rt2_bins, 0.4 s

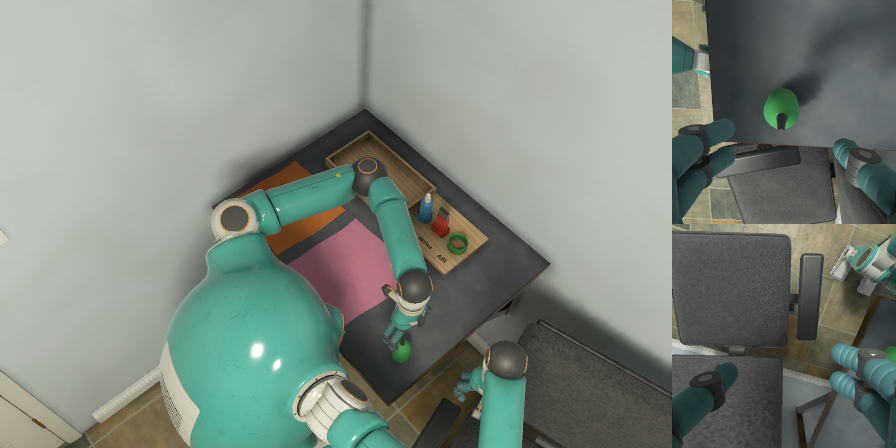R 349 -344 227, -1 0 -100, -49 87 0, 69, tips 0 -44 145, 12 43 146, -12 43 146. L 323 -99 143, 0 1 -100, 98 18 0, 74, tips 0 46 145, 12 -45 147, -12 -45 147. Base. Camera -111 -566 1550, 26 49 -83, 87 -50 -2

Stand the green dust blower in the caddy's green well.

0 128 128 128 128 128 128 113 128 128 128 128 128 128 128 128 128 127 129 115 126 129 128 125 128 124 128 128 132 128 128 132 128 128 128 128
